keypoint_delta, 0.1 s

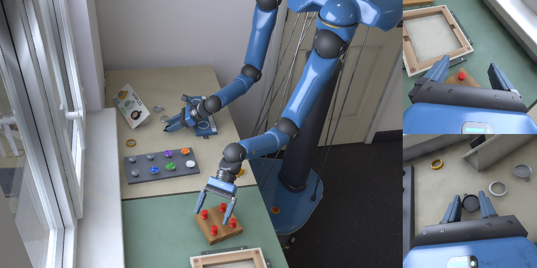R -87 1216 1454, -82 57 -1, -1 0 100, 41. L 80 1119 879, -34 60 -72, -91 0 42, 90. Base. Camera 1238, 3 65 76, 100 -4 0

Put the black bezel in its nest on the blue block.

R500500500501501505501501495 L500500500 B500500500
